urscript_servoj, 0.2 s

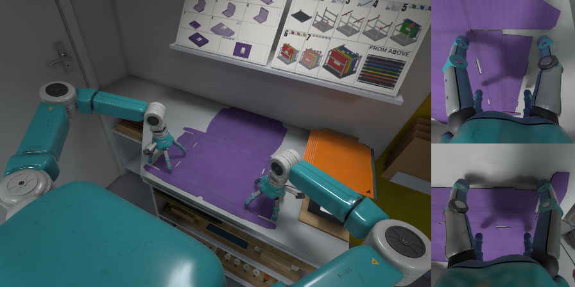R joints 91 65 -78 108 95 -76 -73, 484 -218 24, 8 9 -99, -71 70 1, 126, tips 0 -73 123, 72 0 123, 0 72 123, -72 0 123. L joints 99 64 -89 108 99 -71 18, 482 209 24, 7 -8 -99, -70 71 -11, 126, tips 0 73 123, 73 0 123, 0 -73 123, -73 0 123. Torso joints 271. Base. Camera -9 -230 678, 68 31 -67, 46 -89 6
servoj([1.5946, 1.1389, -1.3692, 1.8931, 1.6603, -1.3321, -1.2693]) # right
rq_move(0) # right
set_thumb([0.000, -0.073, 0.123]) # right
set_index([0.072, 0.000, 0.123]) # right
set_middle([0.000, 0.072, 0.123]) # right
set_ring([-0.072, 0.000, 0.123]) # right
servoj([1.7335, 1.1185, -1.5463, 1.8853, 1.7225, -1.2451, 0.3111]) # left
rq_move(0) # left
set_thumb([0.000, 0.073, 0.123]) # left
set_index([0.073, 0.000, 0.123]) # left
set_middle([0.000, -0.073, 0.123]) # left
set_ring([-0.073, 0.000, 0.123]) # left
set_torso([0.271])
set_base([0.000, 0.000, 0.0000])

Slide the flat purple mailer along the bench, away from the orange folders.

servoj([1.5846, 1.1334, -1.3732, 1.9070, 1.6448, -1.3216, -1.2506]) # right
servoj([1.7239, 1.1132, -1.5502, 1.8972, 1.7075, -1.2345, 0.3285]) # left
set_base([0.000, 0.000, 0.0003])
